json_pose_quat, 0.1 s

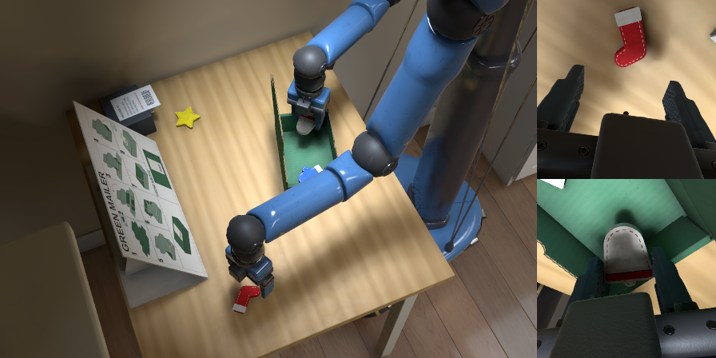R 300 18 88, 0 -1 -100, 87 -50 0, 50. L 484 429 86, 0 0 -100, 65 -76 0, 84. Base. Camera 466 995 1468, -3 -51 -86, -99 11 -3
{"right": {"position": [0.300, 0.018, 0.088], "rotation": [0.003, 0.865, 0.502, -0.003], "gripper": 0.050}, "left": {"position": [0.484, 0.429, 0.086], "rotation": [0.001, 0.938, 0.348, 0.001], "gripper": 0.084}, "base": [0.000, 0.000, 0.000]}

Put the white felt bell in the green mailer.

{"right": {"position": [0.304, 0.033, 0.047], "rotation": [-0.001, 0.862, 0.507, 0.000], "gripper": 0.040}}
